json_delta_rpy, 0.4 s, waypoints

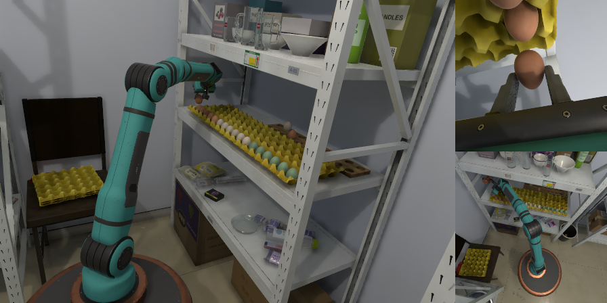R 858 -401 1004, 69 15 -71, -22 98 -1, 40. Base. Camera -827 -140 1410, 89 -24 -39, -22 -97 10

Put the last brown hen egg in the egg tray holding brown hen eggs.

{"arm": {"position": {"x": 12.4, "y": 8.9, "z": -50.3}, "rotation": {"roll": 0.5, "pitch": -0.1, "yaw": 3.0}, "grip": 0.35}, "base": {"forward": -0.2, "left": 0.0, "turn_left": 0.0}}
